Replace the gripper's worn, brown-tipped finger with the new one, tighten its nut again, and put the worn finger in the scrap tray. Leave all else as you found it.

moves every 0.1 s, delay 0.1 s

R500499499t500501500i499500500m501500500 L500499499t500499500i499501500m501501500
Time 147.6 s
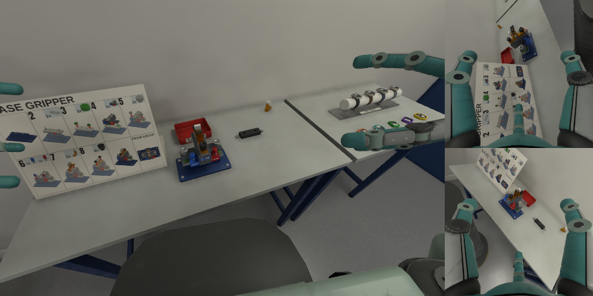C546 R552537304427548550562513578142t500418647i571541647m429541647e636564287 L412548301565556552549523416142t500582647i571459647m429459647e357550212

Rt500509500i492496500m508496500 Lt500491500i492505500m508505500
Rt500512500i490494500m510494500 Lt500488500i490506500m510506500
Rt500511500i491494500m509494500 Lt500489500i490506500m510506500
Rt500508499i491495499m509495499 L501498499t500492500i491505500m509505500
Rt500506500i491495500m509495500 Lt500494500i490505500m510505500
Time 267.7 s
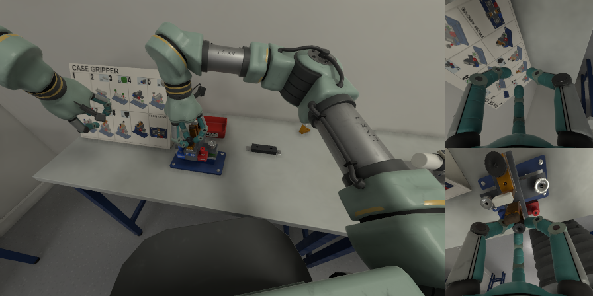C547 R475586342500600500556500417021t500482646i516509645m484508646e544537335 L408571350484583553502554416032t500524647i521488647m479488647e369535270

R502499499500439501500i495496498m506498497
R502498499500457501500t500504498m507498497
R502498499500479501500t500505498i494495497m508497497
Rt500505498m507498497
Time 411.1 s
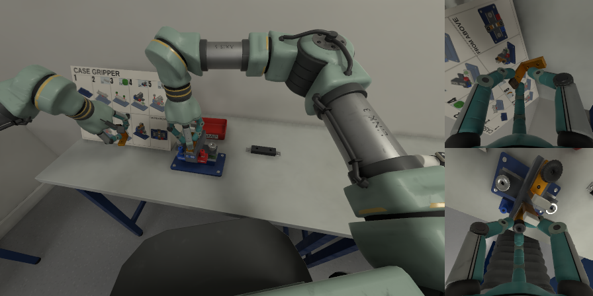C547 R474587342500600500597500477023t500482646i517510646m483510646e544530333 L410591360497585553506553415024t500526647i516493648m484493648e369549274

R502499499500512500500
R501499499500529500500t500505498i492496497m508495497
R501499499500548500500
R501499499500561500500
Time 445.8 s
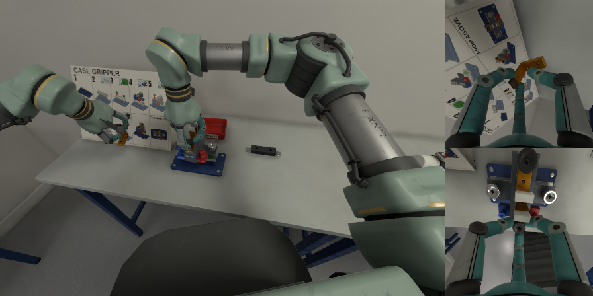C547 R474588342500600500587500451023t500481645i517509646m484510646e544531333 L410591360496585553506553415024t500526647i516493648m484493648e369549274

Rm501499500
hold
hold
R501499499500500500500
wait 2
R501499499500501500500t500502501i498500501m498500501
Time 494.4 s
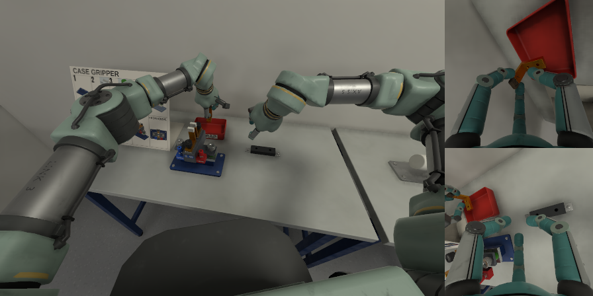C547 R529593365489584553548552429032t500476647i521511646m479512646e604540320 L485600406501587549494549413024t500526647i516493648m484493648e442550319

hold
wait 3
R497498499 L497498497
hold
hold
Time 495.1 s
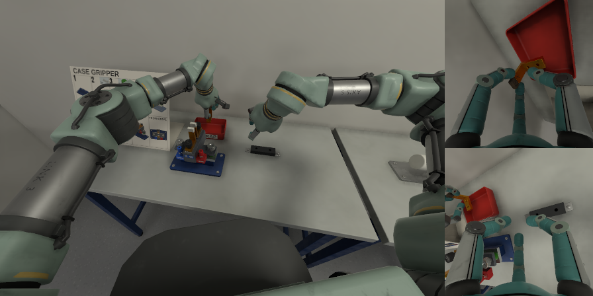C547 R529593365489584553548552429032t500476647i521511646m479512646e604540320 L484600406501587549494549413024t500526647i516493648m484493648e442550319

hold
hold
L499509498
L499519498
L499530498
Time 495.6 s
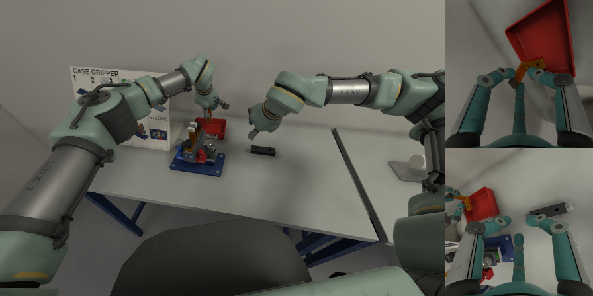C547 R528593365489584553548552429032t500476647i521511646m479512646e604540321 L484600406501587549494549413024t500526647i516493648m484493648e441551319

L499531498501500500500
L499528498
L499521498
L499511498
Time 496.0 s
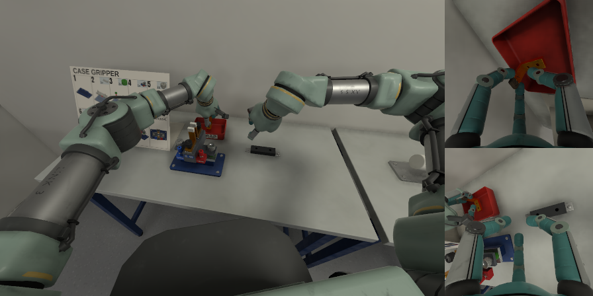C547 R528593365489584553548552429032t500476647i521511646m479512646e604540321 L484611406501587550493550413024t500526647i516493648m484493648e441557319

hold
hold
L499500498
hold
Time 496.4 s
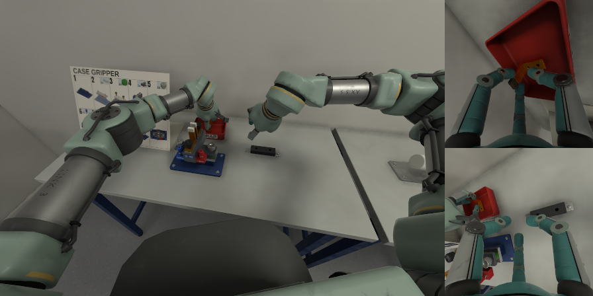C547 R528593365489584553548552429032t500476647i521511646m479512646e604540321 L484615406501587550493550414024t500526647i516493648m484493648e441559319

Li494501498m506501498
Li498500499m502500499
Lt500501500i501500500m499500500
Lt500503500i502499500m498499500
Lt500504500i503498500m497498500
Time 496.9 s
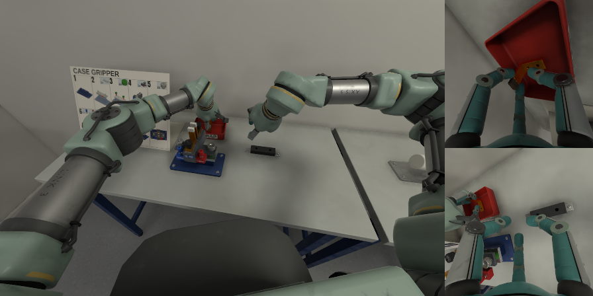C547 R528593365489584553548552429032t500476647i521511646m479512646e604540321 L484615406501587550493550414026t500526647i516493648m482493648e441559319

Lt500505500i504497500m497497500
Lt500507500i511492499m490492499
Lt500504500i509493499m492494499
Lt500499500
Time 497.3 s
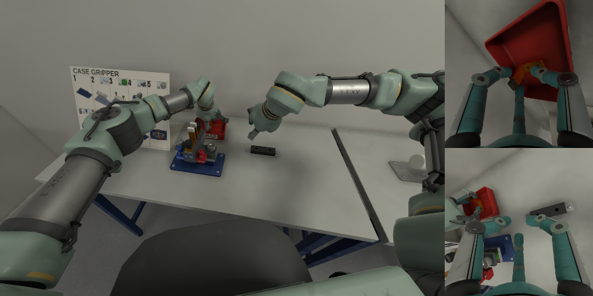C547 R528593365489584553548552429032t500476647i521511646m479512646e604540321 L484616406501587550493550414040t500533647i523488648m477488648e441560319

Li502498499m498498499
hold
hold
L499497498
L499489498
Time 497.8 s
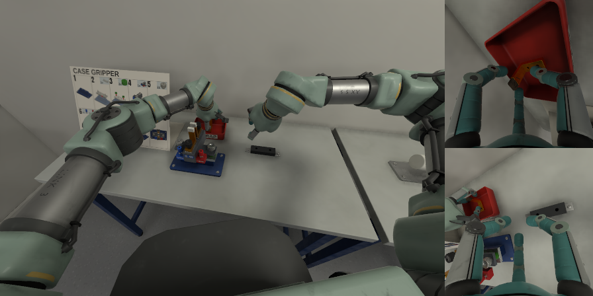C547 R528593365489584553548552429032t500476647i521511646m479512646e604540321 L484615406501587550493550414045t500531647i526485646m473485647e441560319

L499479497
L499467495
L498458491
L498450485
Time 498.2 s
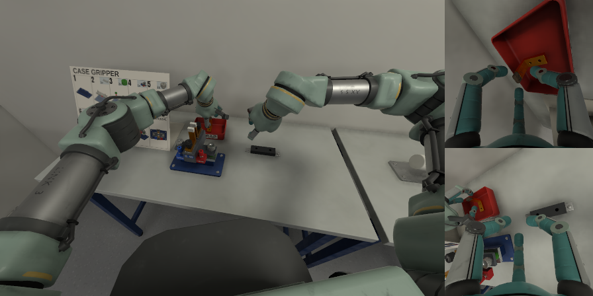C547 R528593365489584553548552429032t500476647i521511646m479512646e604540321 L484610405501587550493550414045t500531647i526485646m473485647e440556319

L498444479
L498442475
L498445474e487468494
L498455478
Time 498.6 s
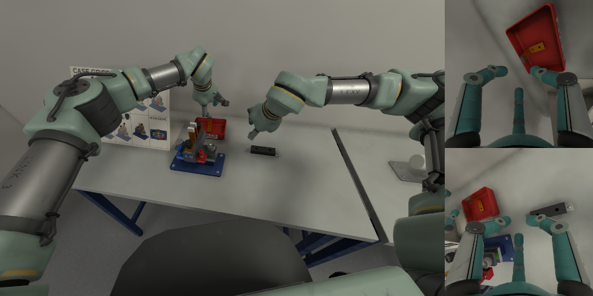C547 R528593365489584553548552429032t500476647i521511646m479512646e604540321 L484591399501586550493550414045t500531647i526485646m473485647e434543318

L499468484
L499481491
L499492495
hold
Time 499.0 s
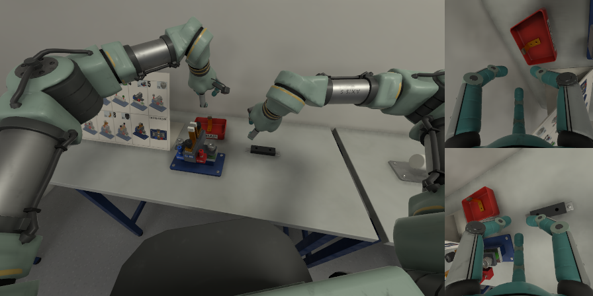C547 R529593365489584553548552429032t500476647i521511646m479512646e604540321 L484579394501586550493550414045t500531647i526485646m473485647e431534316

hold
hold
hold
hold
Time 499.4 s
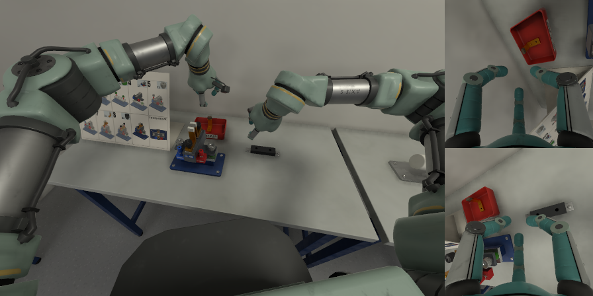C547 R529593365489584553548552429032t500476647i521511646m479512646e604540321 L484578393501587550493550414045t500531647i526485646m473485647e431534316

hold
hold
hold
hold
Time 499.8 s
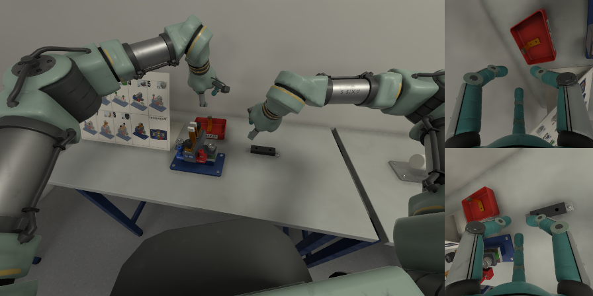C547 R529593365489584553548552429032t500476647i521511646m479512646e604540321 L484578393501587550493550414045t500531647i526485646m473485647e431534316

done
